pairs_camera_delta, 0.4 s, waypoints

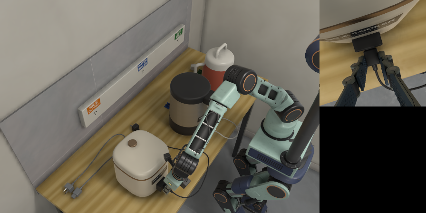R 40 346 1342, -20 52 83, 65 -57 51, 25. Base. Camera 1273, 1 -69 -73

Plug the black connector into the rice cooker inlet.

position x=-13 y=-8 z=+9 rotation rx=+1.5 ry=-1.0 rz=+0.8 grip=-25 | base forward=+0 left=+0 turn_left=+0.0
